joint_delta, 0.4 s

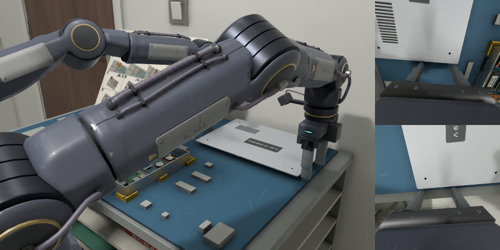R joints 10 67 11 37 -32 75 -88, 674 -294 35, 1 -1 -100, 100 0 1, 70. L joints -13 81 8 25 -28 81 -69, 674 35 34, 0 0 -100, -100 0 0, 70. Torso joints 530. Base. Camera -31 -531 431, 69 61 -39, 66 -75 -2

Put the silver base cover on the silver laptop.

R498499500505500498504500 L497501500499500501502500 B500500500
